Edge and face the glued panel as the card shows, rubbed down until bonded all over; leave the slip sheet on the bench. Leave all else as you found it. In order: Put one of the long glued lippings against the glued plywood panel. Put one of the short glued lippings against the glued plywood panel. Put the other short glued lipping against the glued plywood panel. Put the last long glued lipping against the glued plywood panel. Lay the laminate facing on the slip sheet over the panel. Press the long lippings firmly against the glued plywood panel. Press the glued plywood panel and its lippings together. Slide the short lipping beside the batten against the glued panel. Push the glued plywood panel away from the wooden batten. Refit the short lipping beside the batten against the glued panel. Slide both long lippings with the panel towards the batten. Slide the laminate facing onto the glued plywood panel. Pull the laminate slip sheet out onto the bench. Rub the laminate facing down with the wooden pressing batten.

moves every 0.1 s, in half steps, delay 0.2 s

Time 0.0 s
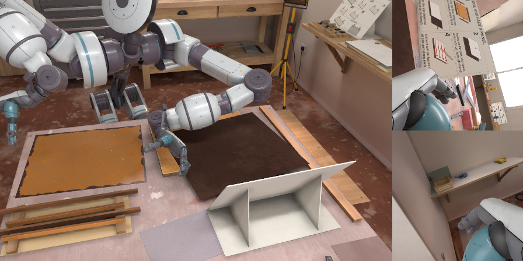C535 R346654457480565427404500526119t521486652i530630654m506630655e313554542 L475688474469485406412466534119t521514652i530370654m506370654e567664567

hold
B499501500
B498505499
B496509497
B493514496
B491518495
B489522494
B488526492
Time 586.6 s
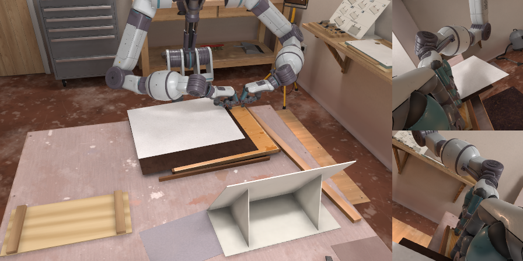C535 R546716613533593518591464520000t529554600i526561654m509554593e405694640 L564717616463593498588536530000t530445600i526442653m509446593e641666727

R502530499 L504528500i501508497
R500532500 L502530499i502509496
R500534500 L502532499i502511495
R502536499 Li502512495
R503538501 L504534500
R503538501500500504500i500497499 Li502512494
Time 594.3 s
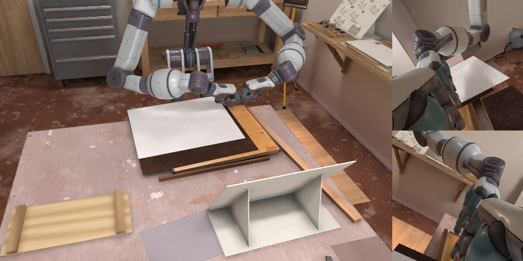C535 R547713612531593518592465521000t529554600i526560654m509554593e407694639 L565713617465594499589534530000t530446600i526441653m509446593e643664727

R500508504 L497510504
R500508504
hold
hold
R500504500499500503500 L501504502499500503500
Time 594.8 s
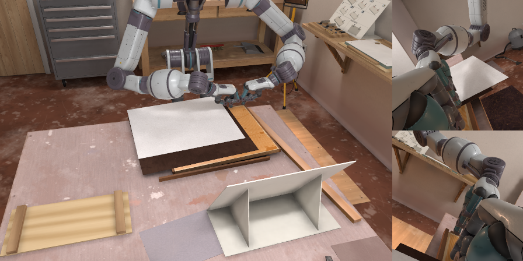C535 R547714613531593518592465520000t529554600i526560654m509554593e407695639 L564714617465594499589534530000t530446600i526441653m509446593e643664728

R501504502498500505500 L503504501498500505500
R504504503497500511500 L504506503497500511500
R505504502497500515500 L504508503495500516500
R504504500498500517500 L506510503494498519500
R505504502497500520500 L508508502494498519500
R505504502496500518500 L505508502494500519500
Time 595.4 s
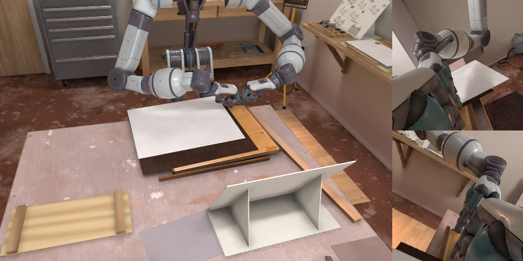C535 R548714613523596516594474521000t529554600i526560654m509554593e410694635 L565714618456590496585543529000t530446600i526441653m509446593e639667732

R505504502497500515500 L503508501495502516500
R502502499498500513500 L501508502498500513500
R503502501498500508500 L503506501498500508500
R501502502
hold
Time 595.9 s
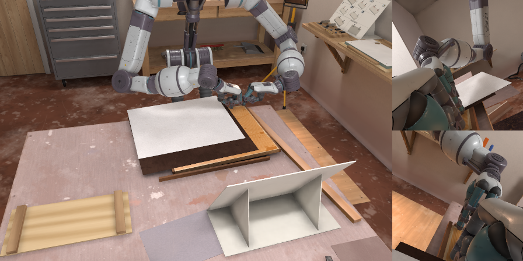C535 R548715613509599513597488522000t529554600i526560654m509554593e416694630 L566716618443582491578557527000t530446600i526441653m509446593e634671734

hold
hold
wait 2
R502498499 L500498500
hold
hold
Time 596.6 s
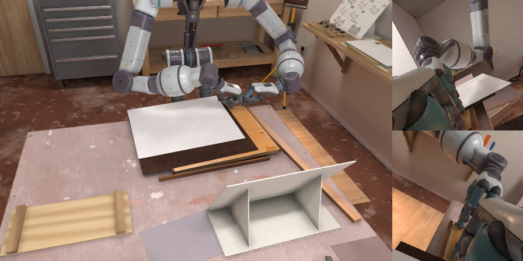C535 R548715613508599512597489522000t529554600i526559654m509554593e416694630 L566715618443581491577557526000t530446600i526441653m509446593e634671734

R500502500501500502500
hold
hold
R498504501 L500504500
R496508500 L498508501
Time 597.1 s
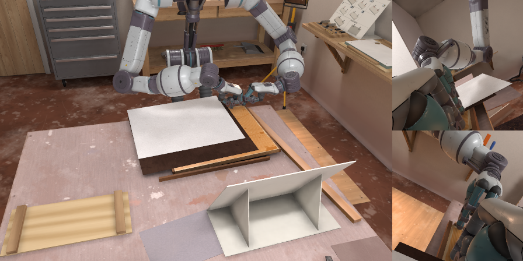C535 R548715613508599513597490522000t529554600i526559654m509554593e416694630 L566715618443581491577557526000t530446600i526441653m509446593e634671734

R497510499 L497510499
R497512499 L497510499
R497516499500500500500 L499508498i500499501
R496518500 L499510498i499498501
R495522498 L499512498i499500500
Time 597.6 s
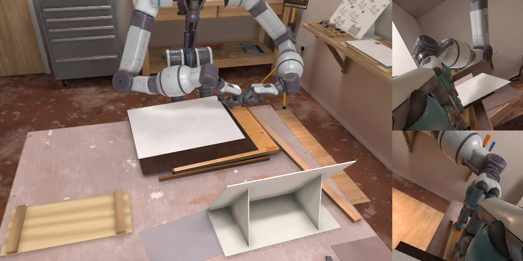C535 R548715613509599513597489522000t529554600i526559653m509554593e416694630 L565717618443581491577558526000t530446600i526440654m509446593e633672734

R495524498 L497514499i500502499
hold
hold
R495528498499500503500 L496516497
R492530498 L494520497500500500500i499498501
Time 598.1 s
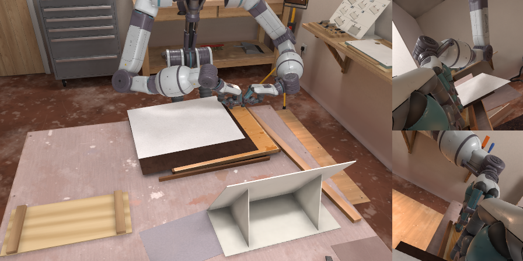C535 R548715613509599513597488521000t529554600i526560654m509554593e415694630 L565717618442581491577558526000t530445600i526438654m509446593e633672734

R490532498 L492522498
R489534497 L491526496i500499500
R489538497 L490526494502500499500i501504499
R489540497 L488528495
Ri500498499 L488530495i501509497
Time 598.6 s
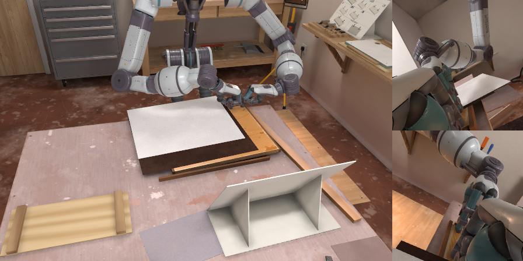C535 R547715613510599513597487521000t529554600i526561654m509554593e414694631 L565718618441580490577559526000t530445600i525437654m509446593e632673733

L491530496i501505498
Ri501497499 Li501505498
R492540498498500505500
Ri501496499
R492540498 Li501509497
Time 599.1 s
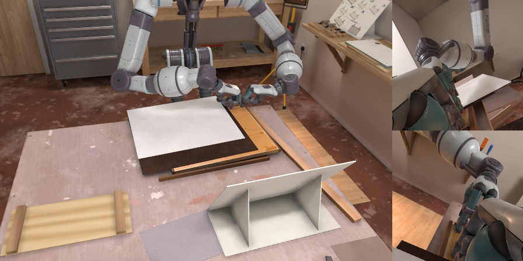C535 R547715613511598514597486521000t529554600i526562654m509554593e414694631 L564718617441580490576559526000t530445600i526438654m509446593e632674733

R492540498i500495498 L491532496
R489542497 L488532495i501507497
R488542495 L488534495
R486544496 L488536495
R488540495 L488532495i500503499
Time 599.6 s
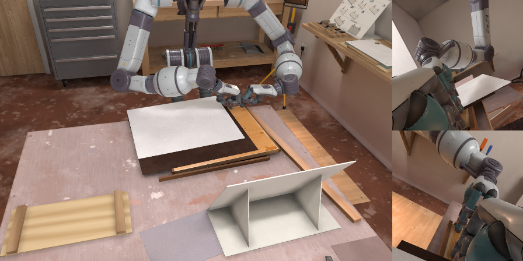C535 R546716613511598513597486521000t529554600i526561654m509554593e413694631 L564718617442581491577559526000t530446600i526441653m509446593e632674733

R500502496498500501500i500501501 L504500500501500497500
R499502498
Ri500502501 L504504500500500500500i500502499
L502504499
hold
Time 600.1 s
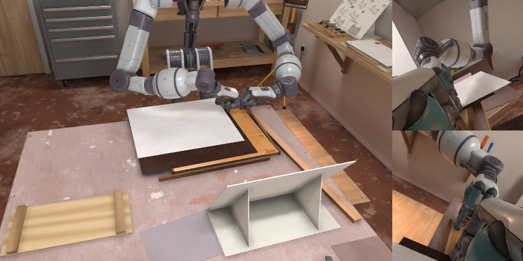C535 R545719612510599514597487521000t529554600i526558653m509554593e412694632 L563721617442581492577558527000t530446600i526441653m509446593e631675733

Ri499501500 Li500501500
hold
R501502502 L500502500
R500500500 L500500500
R500498500 L501496502
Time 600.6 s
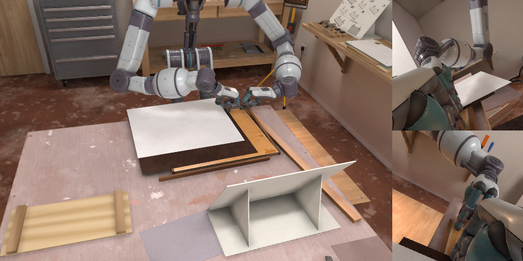C535 R546719612510599514597487521000t529554600i526559653m509554593e412694632 L563721617442581492577558527000t530446600i526441653m509446593e631674733

R501496502 L500494500
R501494502 L498492501i500499500
R501492502 L498490501
R500490500 L501486502
R500488500 L501484502i500499500
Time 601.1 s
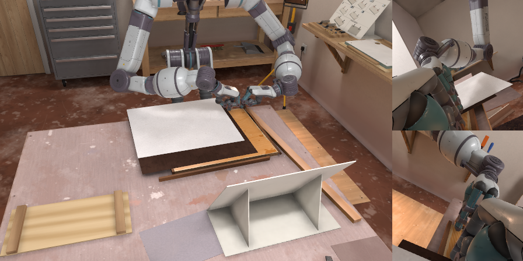C535 R546717612510599514597487521000t529554600i526559653m509554593e412694631 L563719617442581492577558527000t530446600i526441653m509446593e632674733

R500486500 L500482500
R500484500 L502482499501500497500
R500482500503500501500 L507480496505500488500
R504480498505500504500 L514476492507500478500
R507478492506500508500 L519474490510500472500
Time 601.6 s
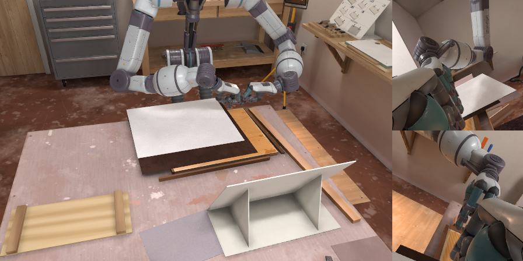C535 R546712612510598514597487521000t529554600i526559653m509554593e413693629 L564713617445583493579554527000t530446600i526441653m509446593e635671733

R512474489509498513500 L522474490511500469500
R514472488510498515500 L523474488512500467500
R514472488510498515500 L521476489512500467500
R511478492508498511500 L518480491508500473500
R509484495505500509500 L512486493504500482500
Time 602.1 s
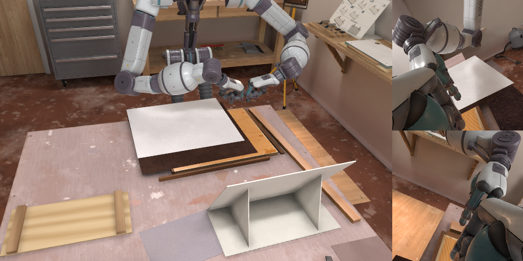C535 R548705610499598522598497521000t529554600i526559653m509554593e422691620 L571707614472596502591526531000t530446600i526441653m509446593e648659723

R504494498503500505500 L506494499502500492500
hold
L500500500
hold
hold
hold
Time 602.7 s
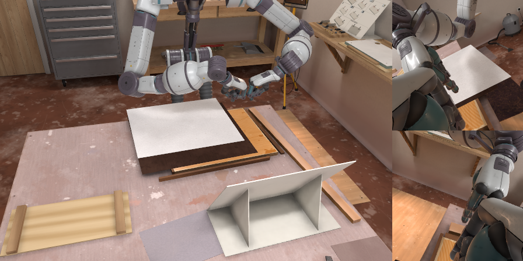C535 R549703609495597524598500522000t529554600i526559653m509554593e426690617 L573705613480598504593518532000t530446600i526441653m509446593e650657720

R495500503 L503502494
R488498507497500499500 L505502484
R479496511495500498500 L509504470499500498500
R472496515495500498500 L512506459
R467496515493500499500 L516506453
R468496517493500499500 L516504449
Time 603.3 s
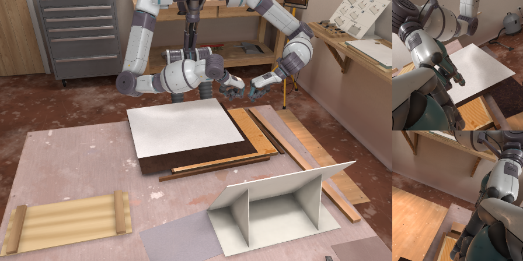C535 R544702612496598520598500522000t529554600i526559653m509554593e421690618 L575706606480598504593517532000t530446600i526441653m509446593e649659715

R475496513 L516504449
R486498508 L516506449499498498500
R493500504500500500500 L518506449
L517508450
R500500500 L517506450
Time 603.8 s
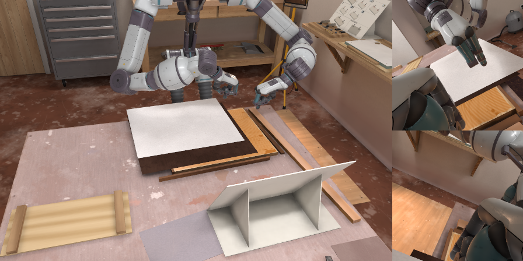C535 R539702614496598518598500522000t529554600i526559653m509554593e415689621 L580707592481598504593517532000t530446600i526441653m509446593e646664703

L516504449499500498500
L516504449
L516506449
L516506449
L517506450499500498500
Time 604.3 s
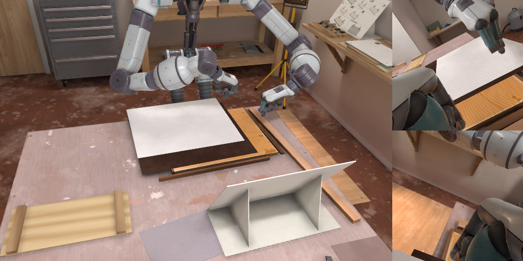C535 R539701614496598518598500522000t529554600i526559653m509554593e415689621 L584709580481598504593517532000t530446600i526441653m509446593e643668691

L517506450
L517504448498498496500
L516506449
L517506450
L516506449
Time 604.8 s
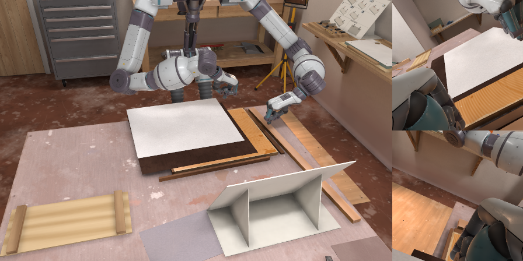C535 R539701614496598518598500522000t529554600i526559653m509554593e415689621 L589710564482598503593516533000t530446600i526441653m509446593e639669678

L517504448
L516506449499500498500
L517506450
L516504449
L517504450
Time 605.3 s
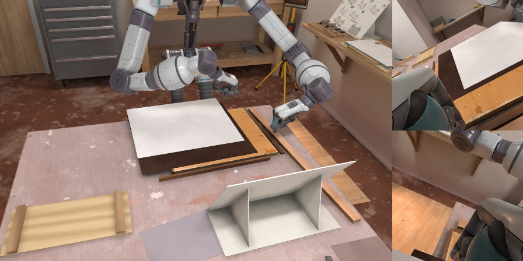C535 R539701614496598518598500522000t529554600i526559653m509554593e415689621 L593712552483598503593516532000t530446600i526441653m509446593e635668665

L517506450498500496500
L517506450
L516504449
L516504449499498498500
L515506451
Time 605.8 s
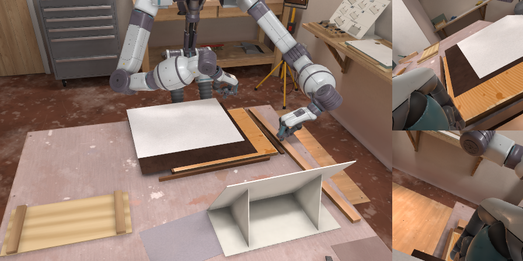C535 R539701614496598518598500522000t529554600i526559653m509554593e415689621 L598713536484599503593515532000t530446600i526441653m509446593e630666651

L515506456
L510504468
L507500478
hold
L501498497
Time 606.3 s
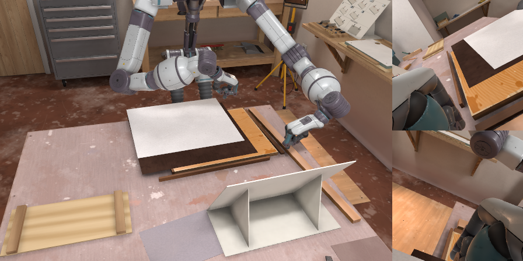C535 R539701614496598518598500522000t529554600i526559653m509554593e415689621 L601714527484599503593514533000t530446600i526441653m509446593e626662641

hold
hold
L500506500
L501514502
L501520502
L502524504
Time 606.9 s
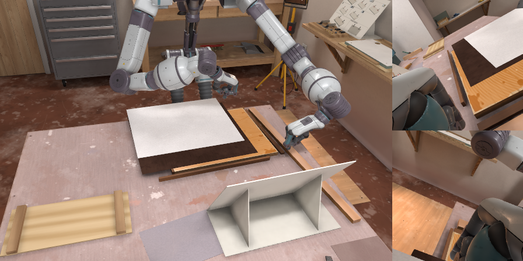C535 R539701614496598518598500522000t529554600i526559653m509554593e415689621 L601716527484599502593514533000t530446600i526441653m509446593e625663641

L502524504
L504520503
L505516502
L506514503
L507508505
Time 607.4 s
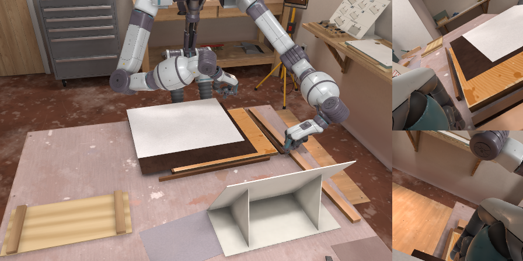C535 R539701614496598518598500522000t529554600i526559653m509554593e415689621 L602721528484599502593514533000t530446600i526441653m509446593e624664641

L511504508
L514502509
L515500510i499498501
L513500511
L510500515
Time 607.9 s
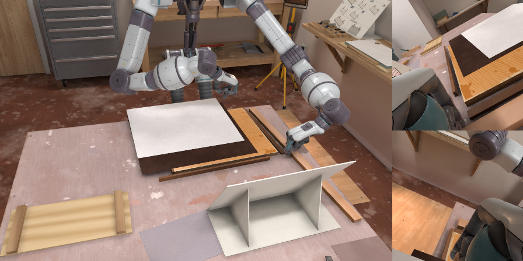C535 R539701614496598518598500522000t529554600i526559653m509554593e415689621 L605722530484599502593514533000t530446600i526440654m509446593e625664643

L506500520i500501500e518502520
L502500524
L501500527
L500498525
L502500524i500502499
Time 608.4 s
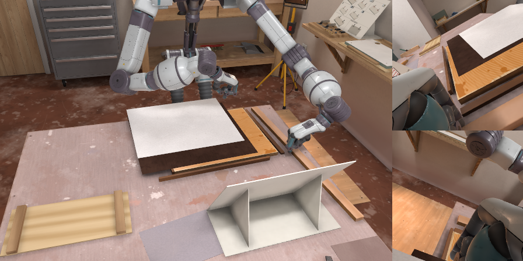C535 R539701614496598518598500522000t529554600i526559653m509554593e415690621 L606722535485599502593514533000t530445600i526439654m509446593e629665649

L502502521
L504502516i500503499
L506500508i500499501
L510500506
L510500506i500502499
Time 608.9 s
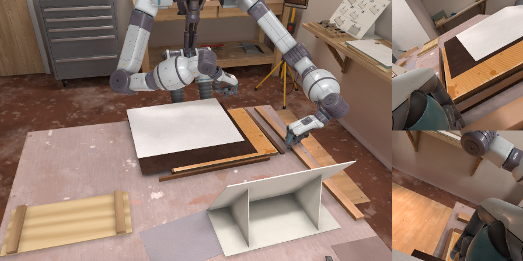C535 R539701614496598518598500522000t529554600i526559653m509554593e415690621 L607722540484599502593514533000t530445600i526440654m509446593e631666654

L509500504
L505500502i500503499
L503500501i500501500
Li500501500
hold
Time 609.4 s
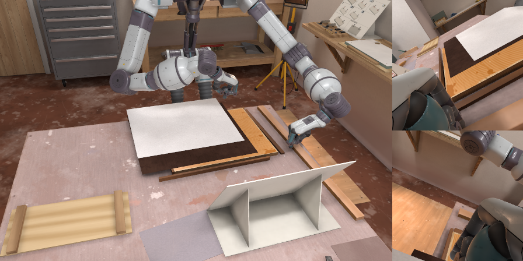C535 R539701614496598518598500522000t529554600i526559653m509554593e415690621 L609722541484599502593514533000t530446600i526441653m509446593e632666654

hold
L496502497i500501500
L493502495
L489502492
L485500490
L483502489
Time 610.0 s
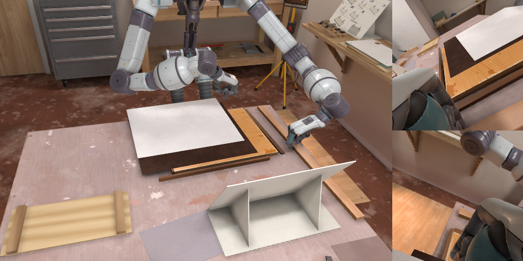C535 R539701614496598518598500522000t529554600i526559653m509554593e415690621 L607723540484599502593514533000t530445600i526441653m509446593e631666653

L483502489
L485502490
L490500494
L496500497
hold
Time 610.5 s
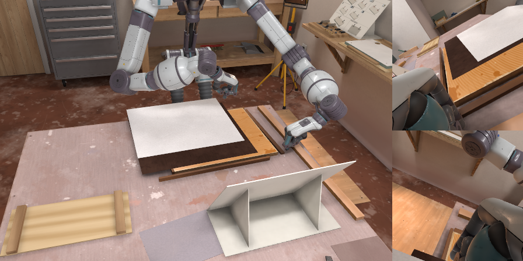C535 R539701614496598518598500522000t529554600i526559653m509554593e415690621 L603723537484599502593514533000t530445600i526441653m509446593e629667651

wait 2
L497500499
hold
L495500498
hold
L495500498
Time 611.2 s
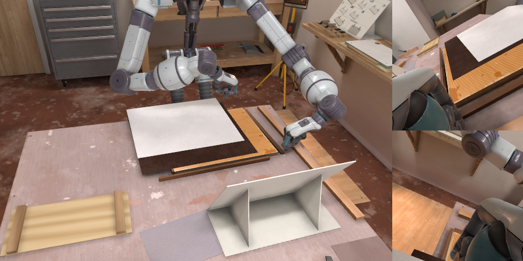C535 R539701614496598518598500522000t529554600i526559653m509554593e415690621 L603723537484599502593514533000t530445600i526441653m509446593e629667651

hold
L496500500
L497500499
L496500497
L496500497
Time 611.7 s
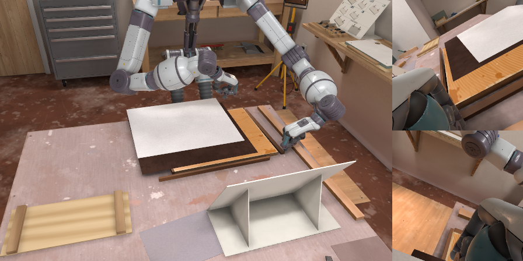C535 R539701614496598518598500522000t529554600i526559653m509554593e415690621 L602723537484599502593514533000t530445600i526441653m509446593e628667651

L497500499
hold
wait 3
L498502501
hold
L496502500
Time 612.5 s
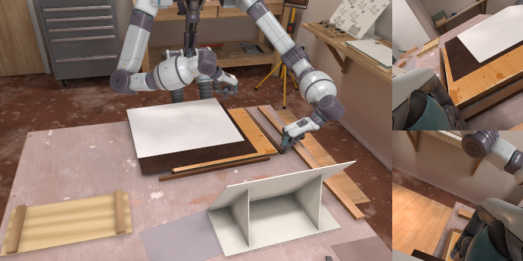C535 R539701614496598518598500522000t529554600i526559653m509554593e415690621 L601723537484599502593514533000t530445600i526441653m509446593e628667650

L495500498
L495500498
L496500497499500498500
L496500497
hold
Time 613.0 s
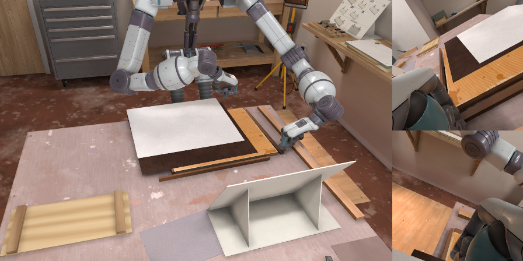C535 R539701614496598518598500522000t529554600i526559653m509554593e415690621 L600723536485599502593513533000t530445600i526441653m509446593e628668650

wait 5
L498498501
hold
L500500500
hold
hold
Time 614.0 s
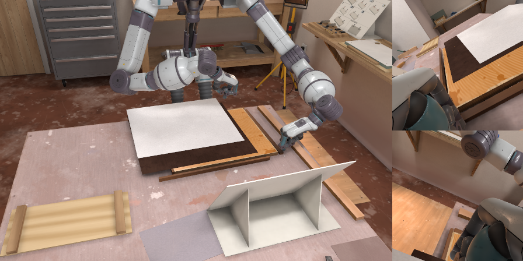C535 R539701614496598518598500522000t529554600i526559653m509554593e415690621 L599723536485599502593513533000t530445600i526441653m509446593e628668650

L503500496
L506500494
L510500493
L513500491500502500500
L510500485
L508502482
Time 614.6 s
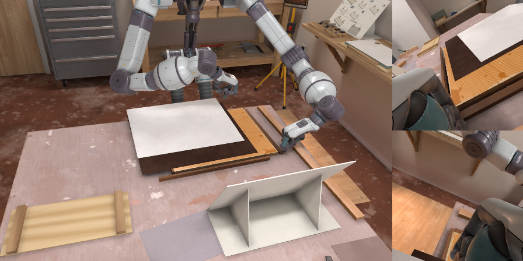C535 R539701614496598518598500522000t529554600i526559653m509554593e415690621 L602723535485599502594514532000t530445600i526441653m509446593e627667648

L504500478500500500500
L503500476
L497500477
L491500480
L484500486
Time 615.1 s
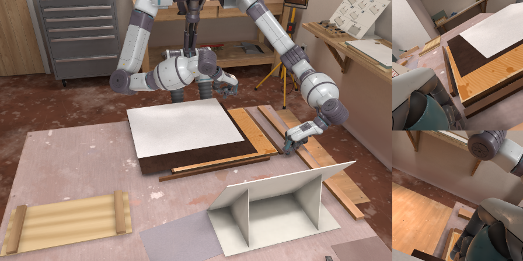C535 R539701614496598518598500522000t529554600i526559653m509554593e415690621 L602723529484599502594514532000t530445600i526441653m509446593e624665642

L476500490
L471500493
L471500493
L475502495
L478502498
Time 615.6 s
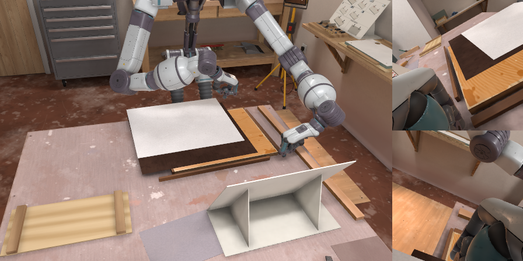C535 R539701614496598518598500522000t529554600i526559653m509554593e415690621 L596723526485599502594514532000t530445600i526441653m509446593e622665639

L486502503
L495502507
L500502509
L502502508
L506500506
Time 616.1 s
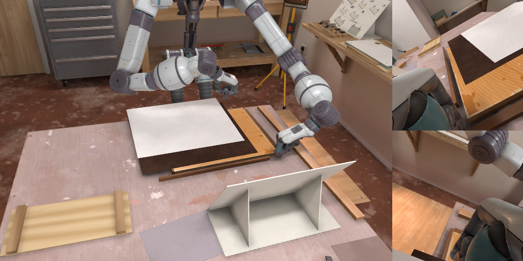C535 R539701614496598518598500522000t529554600i526559653m509554593e415690621 L593724527485599502594514532000t530445600i526441653m509446593e621667640

L506500503
L506500503
L506500503
L507500505
L507500505
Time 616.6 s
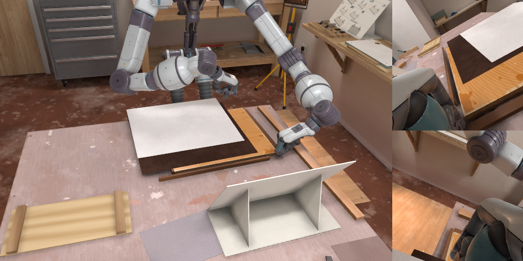C535 R539701614496598518598500522000t529554600i526559653m509554593e415690621 L595724528485599502594514532000t530445600i526441653m509446593e622667642

L506500506
L504500507
L503500510e509496509
L503500510e511496508
L505500509
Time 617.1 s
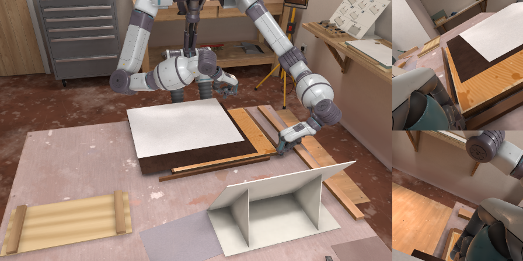C535 R539701614496598518598500522000t529554600i526559653m509554593e415690621 L596724530485599502594514532000t530445600i526441653m509446593e624667644

L504504512
L505502513
L504502516
L502502517
L501500520i501503499
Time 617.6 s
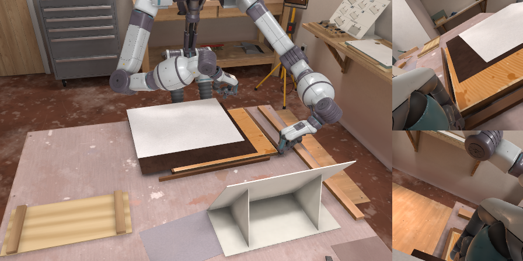C535 R539702614496598518598500522000t529554600i526559653m509554593e415689621 L597723531485599501594514532000t530445600i525437655m509446593e626667646

L501496515i501504499
L502488508i501504499
L500478500
L497474499i500504499
L496478500i500502499
